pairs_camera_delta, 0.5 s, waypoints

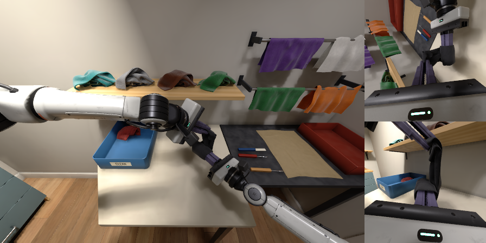R 71 116 556, -63 -47 62, 77 -26 59, 4. L 91 31 473, 59 21 78, -50 85 15, 6. Base. Head 0 38. Camera 576, 0 -79 -61

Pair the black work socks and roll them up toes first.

R: position x=+0 y=+0 z=+0 rotation rx=+0.0 ry=-0.1 rz=+0.1 grip=-1 | L: position x=-22 y=+21 z=-3 rotation rx=+1.2 ry=+1.1 rz=-0.9 grip=-2
